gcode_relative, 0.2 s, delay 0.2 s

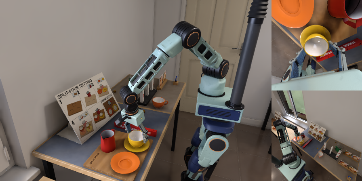R 373 316 79, -7 -27 -96, 95 -31 2, 92. Base. Camera 115 1127 734, 29 -86 -42, -95 -32 1

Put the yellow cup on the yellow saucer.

G91 G1 X0.1 Y0.1 Z-0.7 A0.0 B0.0 C0.0 S120.1
